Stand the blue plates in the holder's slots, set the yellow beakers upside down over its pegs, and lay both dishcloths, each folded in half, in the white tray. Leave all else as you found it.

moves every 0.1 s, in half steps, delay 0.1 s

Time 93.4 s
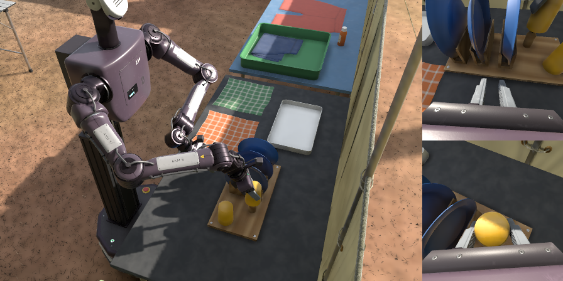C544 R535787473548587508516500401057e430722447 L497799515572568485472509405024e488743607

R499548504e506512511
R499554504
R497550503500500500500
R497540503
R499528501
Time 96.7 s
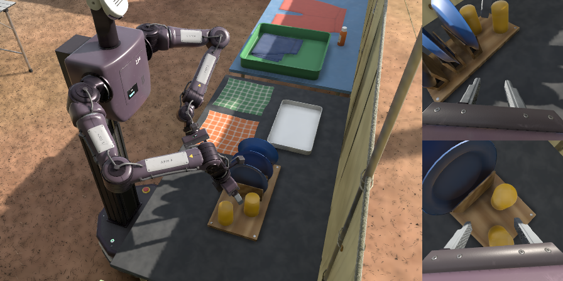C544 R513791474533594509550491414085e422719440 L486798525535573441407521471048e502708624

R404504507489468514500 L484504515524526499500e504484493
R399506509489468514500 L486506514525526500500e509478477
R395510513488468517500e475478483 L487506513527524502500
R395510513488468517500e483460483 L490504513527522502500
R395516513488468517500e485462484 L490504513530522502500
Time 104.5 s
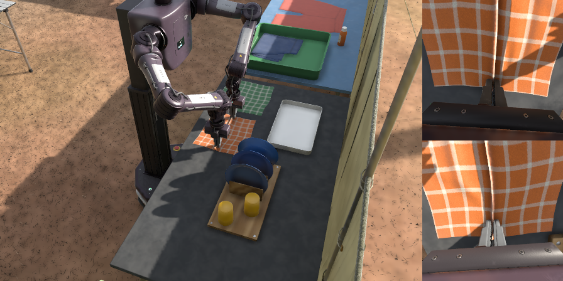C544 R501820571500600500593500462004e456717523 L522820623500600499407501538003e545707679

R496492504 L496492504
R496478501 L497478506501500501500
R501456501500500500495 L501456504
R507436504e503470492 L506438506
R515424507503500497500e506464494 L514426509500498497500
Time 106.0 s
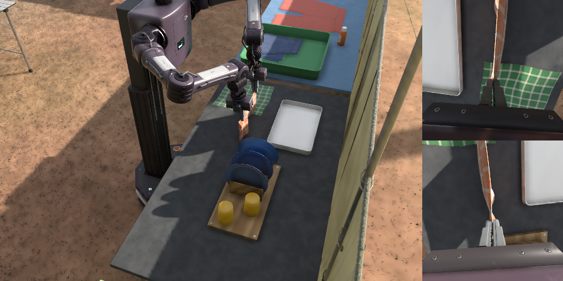C544 R532786579514599508592490463002e467701526 L552786632508600497407509536003e546684699

R585502524504500487500 L586502525496498493500
R578502522503502489500 L578502522497498494500e498498513
R566500519504502490500 L565502521500500494500
R549500513504500493500 L548498515500500494500
R530500507503500494500 L530498510499500496500
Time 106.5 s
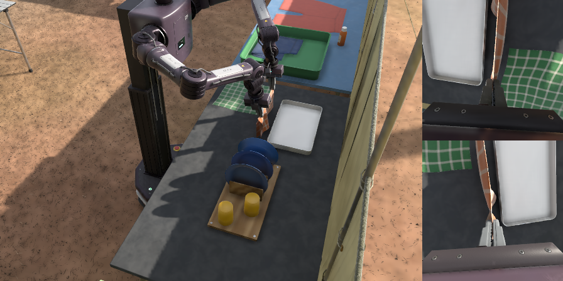C544 R554787585523597513591484462002e478703534 L574787638513599496408514535003e545684704

R511498503 L513498504
hold
hold
hold
R499500499
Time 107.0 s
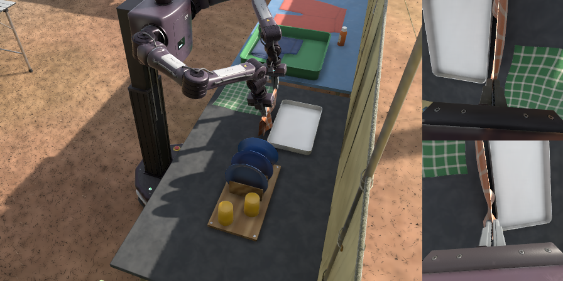C544 R556787586524596513591482462002e480704536 L576787638515599495408516535003e545684705

L499498501
L497498500
L499500499
hold
L497498500
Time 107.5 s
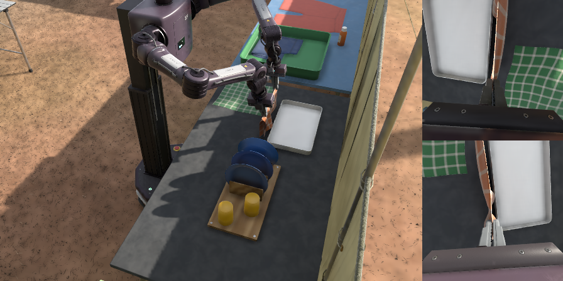C544 R557787586524596513591482461002e480704536 L577787638515599495408515535003e545684705

hold
hold
hold
hold
hold
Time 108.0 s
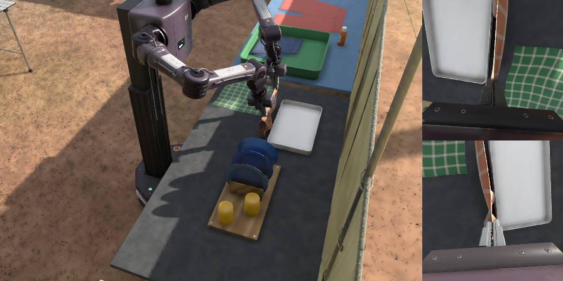C544 R557787586524596513591482461002e480704536 L576787638515599495408515535003e545684705

R506502497500500497500 L507502499
R516506493499502496500 L517506495499500496500
R530514488499502493500 L531514489497500494500
R541520485497502489500 L543520486497500491500
R551528481496504484500 L553526482496500487500
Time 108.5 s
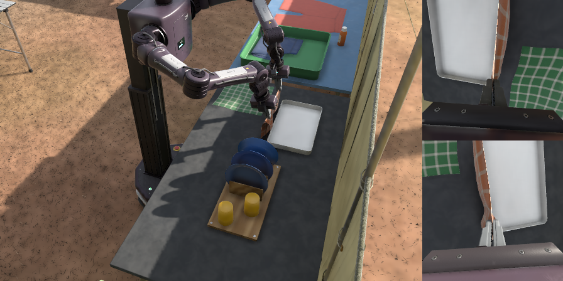C544 R561789584527595513590479461002e481705537 L581789637517598494408518535003e546686703

R557534478495506480500 L558532480495500483500
R554538478493506479500 L557538481492500480500e505530473
R554542478492506477500 L554542481490500479500e503538480
R553544479490506476500 L551544481492500480500e502552484
R551544478490506476500 L551546481493500479500
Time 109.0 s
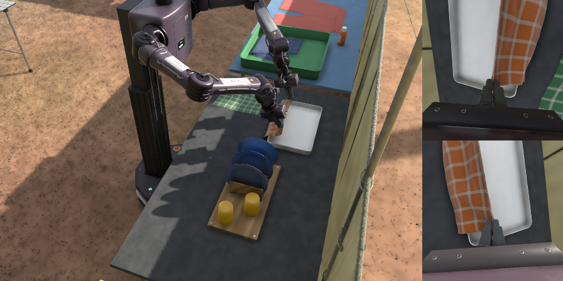C544 R578800578545589505582461458002e483711541 L598800631533594487413535533003e547693697

R551544478493506479500 L553544482493500482500
R550544479493504482500 L551544481495500483500
R545540481495504486500 L545540484495500486500
R538534482497504489500 L538534485496500490500
R527524488497502491500 L528522489497500494500
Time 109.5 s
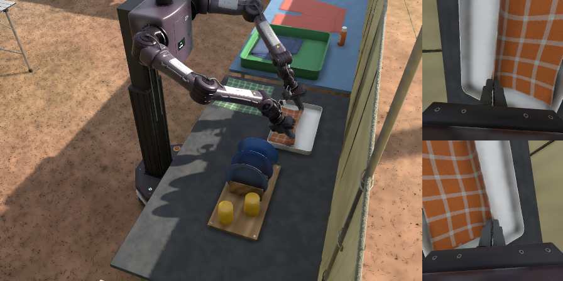C544 R590812573558581498574447458002e486720549 L611812626545588483418548531003e546706690

R517512492497500494500 L517514495499500496500
R506502494 L507504499
hold
R496498499
hold
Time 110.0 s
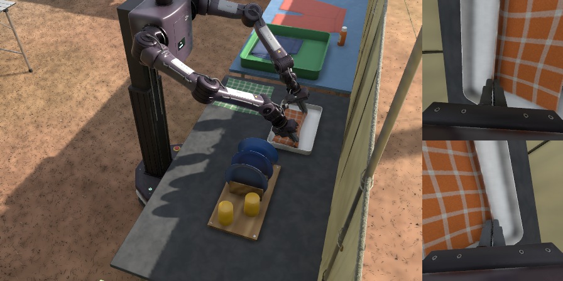C544 R595815571561579497571443458002e488724553 L615815624548586482420551531003e545711686

R497498500500502500522 L499498501500500500521
R499498499
L500496500
R499496499
R500494500 L500496497
R501496501 L501496499
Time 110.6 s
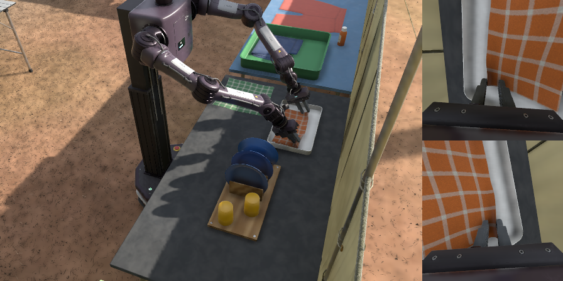C544 R596815571561579496571443458022e488724554 L616815624548586482420551531024e545711686

R501496501 L501496499
R503494500 L501494499
R506492497 L503492497
R509486494 L510486496
R510478496 L510478496
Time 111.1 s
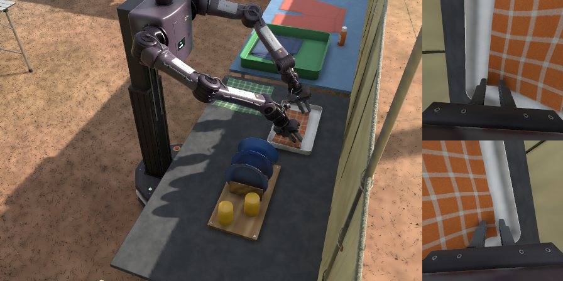C544 R597815570561579496571443458024e489723555 L618815623548586482420551531024e545711685

R503466500e508480503 L504466499
R490456507501500501500 L494456506
R471458519501500507500 L476454521500496506500
R454468539504498513500 L457458536503494511500e508464534
R441482557505496517500 L443472553504494518500e505466542
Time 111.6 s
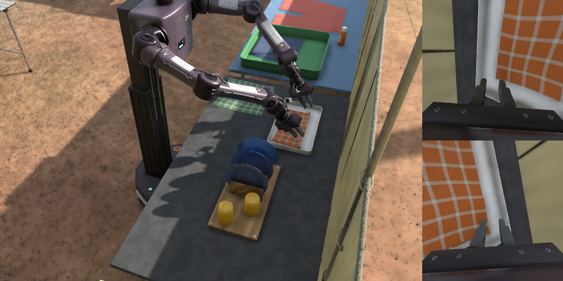C544 R596806572559580497572445457024e489718552 L617806624546587482419550530024e546705689

R433498568505496523500 L433488568505492523500e501476552
R428506575504496524500 L427500574505492523500e498486555
R425508578505496523500 L426506575504494521500e495488555
R424508580504496521500 L423510578504494521500
R424506577503496520500 L424508577505496520500
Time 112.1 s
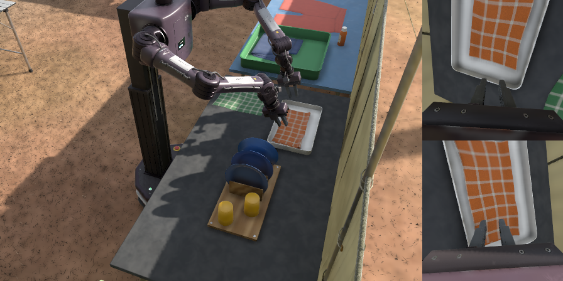C544 R579805590543590503582462458024e489716550 L600803642530595488409533526024e546697706

R424506577503496520500 L423510575504498518500
R424506577503498520500e515506530 L423512575504500516500
R424506577501498518500 L424512577504500516500
R426504575500498517500 L426512575504502513500e471512562
R426504575500498517500 L426512573504504513500
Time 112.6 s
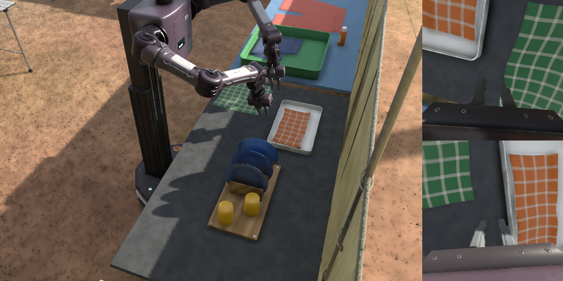C544 R558807612526596506589479460024e492718556 L579806663515599492405517525024e541695724

R426504575498498518500 L426512573506504511500
R424504574497498517500 L426510573506506511500
R426504573497498517500e521500555 L426508573506510511500e457512559
R431504567494500517500e526480561 L431504567506512509500e456510549
R441504557494500514500e526474564 L441504557506510506500
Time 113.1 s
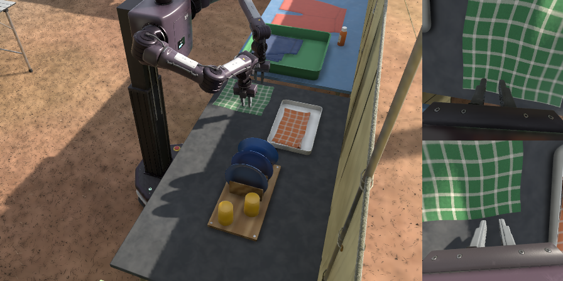C544 R540808631512599504592491461024e496721568 L561809682505600496405506530024e529698742

R456502540496500513500e519476554 L457500542504508504500
R470502524497502508500e512480538 L471500525506508503500
R484500510499502504500e507488521 L487498510
hold
L497498500
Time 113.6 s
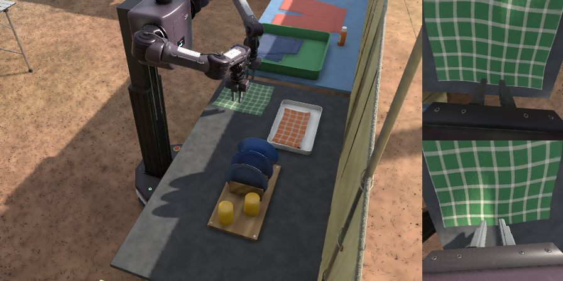C544 R528809643500600500592500461024e500715580 L550810694501600500408501539024e522698749

hold
hold
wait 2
R497500497
hold
hold
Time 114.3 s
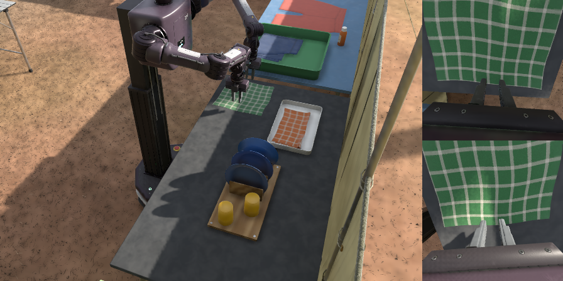C544 R528810643500600500592500461024e500715580 L550810694500600500408500539024e522698750

R496498499
hold
R499500499500500500524 L497502500500500500524
R499506499500498500500 L499506501
R499514501 L500514503
R501522501 L500520503
R501526501500498500500 L499524504500498500500
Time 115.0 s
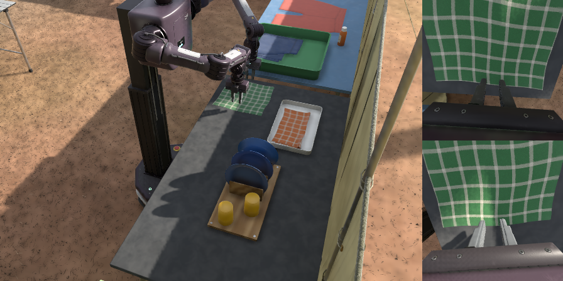C544 R528811643500600500592500461036e500716580 L550811695500600500408500538024e523699749

R500526500 L500526506
R499524501 L500526503e503516497
R499524499 L499524501
R497518500 L499518501
R497512500 L499510501
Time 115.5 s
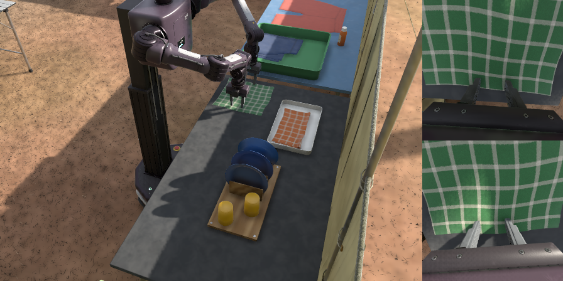C544 R529819643500600500593500462048e499719583 L550819696500600500407500538048e524702747

R499506499 L497504500
L497504500
R499502499500498500500 L497504500499500501500
hold
hold
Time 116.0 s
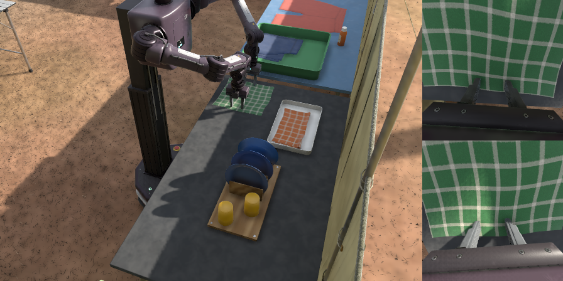C544 R529820644500600500593500463048e499720584 L550820696500600500407500538048e524703747

R497504497500500500490 L496504499500500500490
R499504496500500500490 L496504496500500500490
R497504494500500500490 L496504496500500500490
R496504493 L494504494
hold
R496504490 L494504494500500500490
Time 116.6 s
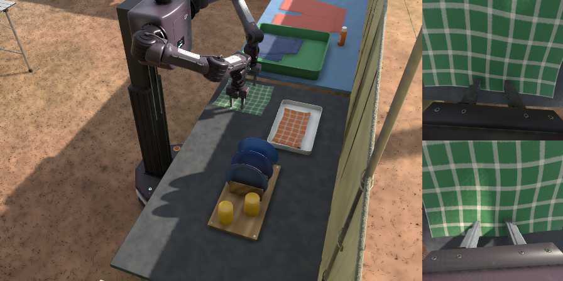C544 R529820644500600500593500463048e499720583 L550820696500600500407500538039e525703747

L494504491499500501490
R494504491500500500490 L496504493499500501490
R496504493500500500490 L494504494499500501490
R496504493500500500490 L494504497500500500490
R496504493499500501490 L494504497500500500490
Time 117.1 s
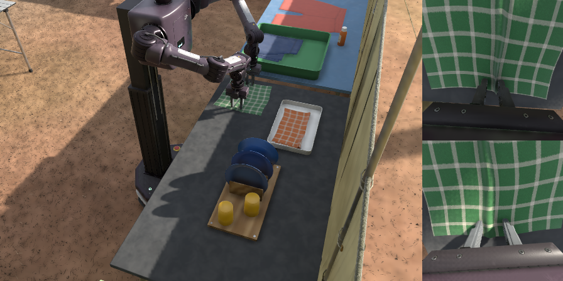C544 R529820643500600501593500463039e499720582 L550820695500600500407500537021e525703746

R497504494499500501490 L496504499500500500493
R497504494500500500490 L496504499499500501494
R496504496500500500490
R497504497499500501490
R499504496500502500494
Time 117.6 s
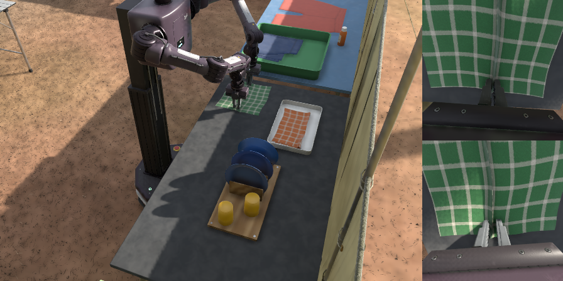C544 R528820642500600501593500463014e499720582 L549820695500600500407500537004e525703747

R499504496500502500494
hold
hold
hold
R499504496500500500490
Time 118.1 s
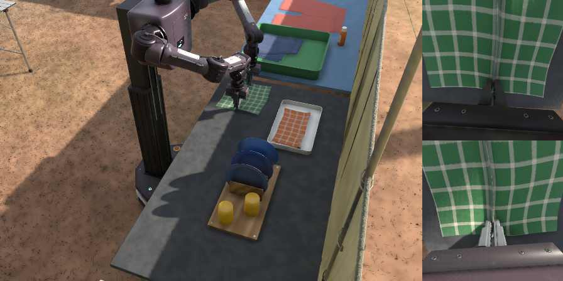C544 R528820643500600500593500463004e499720582 L549820695500600500407500537004e525703747

hold
hold
hold
hold
R500492494 L500490497
R502476493 L501476496
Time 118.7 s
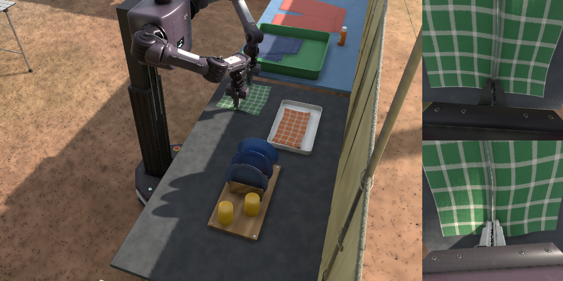C544 R528820643499600500593501463002e499720582 L549820695499600500407500537004e525703747

R503452492499500499500 L502452493499500499500
R502432487 L503432489497500497500
R506422475499500496500e509452472 L506422477496500499500
R512420466e510428470 L512420466493500498500
R517420458499500496500e509412475 L519420459492500500500
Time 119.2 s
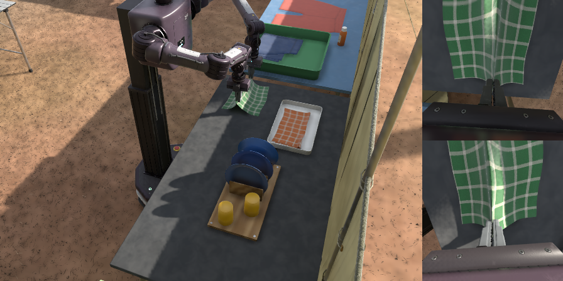C544 R530804638502600500593498463002e500713576 L551804691501600497407502537003e521699750

R522424454e502410473 L520424455489498500500
R525436445497500497500e496416476 L522436445489498500500e517486489
R526448438497500494500e489426472 L525450439489500497500e526484478
R531468428497500494500e485450464 L532468430487500498500
R534486420497500494500e484478460 L535484421487498498500
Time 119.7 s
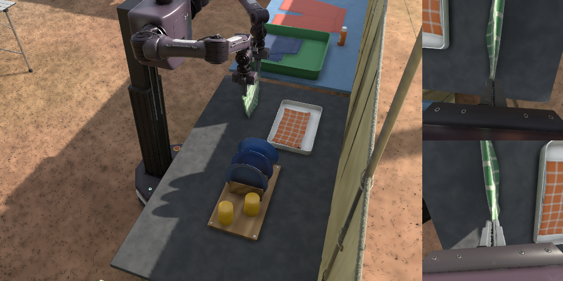C544 R538787624506600498593493463002e500689567 L559787677502599486407507536003e523695749

R538496416497500494500e484492460 L538496416487498498500
R541500413497498494500e483494463 L538500416486498497500
R539502414497498494500 L538500416486498497500
R535502416497500494500 L536500417486498497500
R532502421499500493500 L533500423487498498500
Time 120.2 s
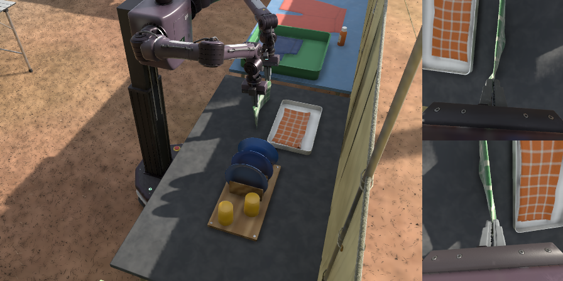C544 R549786600511599495592488464002e495685556 L570786653504596474407513533003e534695736

R529500430499500493500 L529500432487498498500
R522500448 L522500448490498498500
R515500466497500497500 L515500469494500497500
R504500484 L506498486
hold
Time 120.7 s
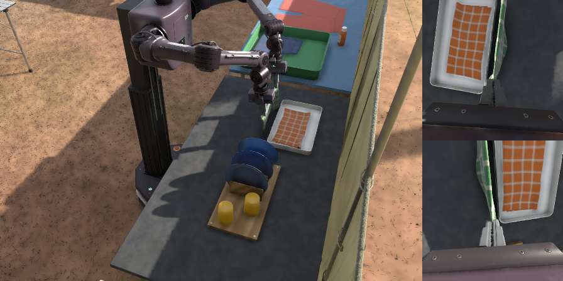C544 R556787586515599494592484464002e491685550 L576787639505594466406516531003e540697726

hold
hold
hold
hold
hold
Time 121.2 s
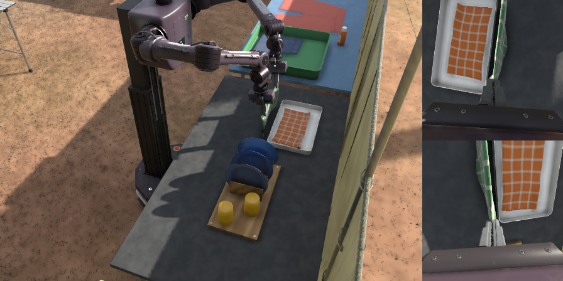C544 R556787586515599494592484464002e491685550 L576787639505594465406517531003e540697726

hold
R504502496500500497500 L506502497499498499500
R516506493 L517506495
R531512486499500496500 L528514489494498497500
R543520484497500491500 L541520485493496493500
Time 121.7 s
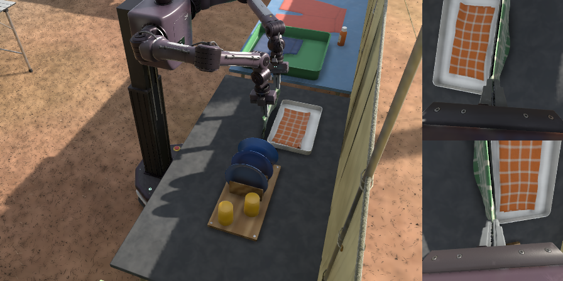C544 R559788585516598494592483464002e492686551 L579788638506593464406518530003e540698725

R551526481496500487500 L550526482493494490500
R557532478493500484500 L555530479493494487500
R555536477493500482500 L554536478492494483500e509522472
R553540477492500480500 L554540478492492480500e507526470
R553542477490500479500 L554542478492492480500e505534470
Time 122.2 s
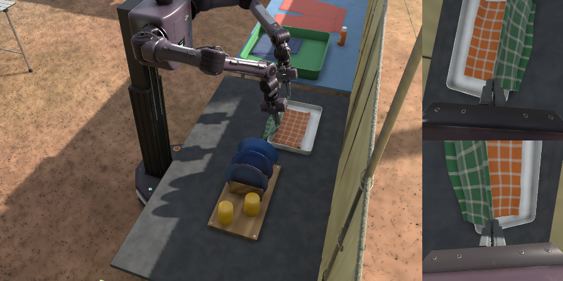C544 R574797579528595489589470465002e495693556 L594797633519589458408530524003e542703719

R553542479492500477500 L553544479492492480500e505538465
R550546479493500479500e505562523 L551546481492492480500e503540463
R550544477493500482500e504564530 L550544479493492482500
R544540479495500486500e505566537 L543540481497494486500
R540532484497500489500e504562541 L538532485497496489500
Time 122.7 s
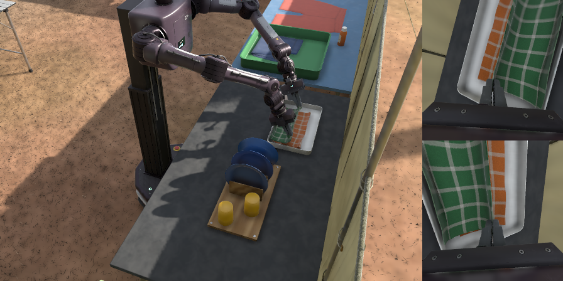C544 R589809574544588483582453468002e498706562 L609810627536582454413546515003e543712711

R527524488499500493500 L527522490
R514514492499500496500 L516514493499498496500
R504504496
L499500499
hold
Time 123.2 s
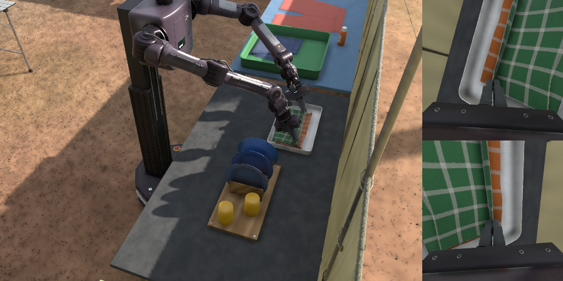C544 R595815572548586482580449469002e498716569 L615815625540579454415550513003e543718704

R494498497
hold
hold
hold
R493496498
hold
